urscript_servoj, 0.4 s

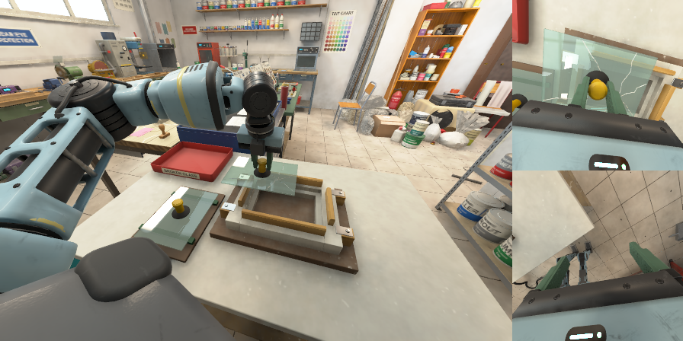R joints 4 123 37 112 121 -86 38, 429 -349 197, 0 0 -100, 0 -100 0, 110. L joints 141 49 -102 102 94 -88 72, 547 276 146, 21 7 -97, 34 -94 1, 30. Torso joints 388. Base. Camera 193 51 427, 66 46 -59, 57 -82 0
servoj([0.0647, 2.1507, 0.6516, 1.9516, 2.1085, -1.5059, 0.6709]) # right
rq_move(0) # right
servoj([2.4685, 0.8557, -1.7819, 1.7840, 1.6326, -1.5359, 1.2572]) # left
rq_move(186) # left
set_torso([0.388])
set_base([0.000, 0.000, 0.0000])

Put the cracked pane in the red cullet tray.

servoj([0.0680, 2.1509, 0.6528, 1.9507, 2.1098, -1.5090, 0.6707]) # right
servoj([2.4795, 1.0307, -1.8000, 1.6980, 1.6044, -1.5441, 1.0007]) # left
rq_move(255) # left
set_torso([0.387])
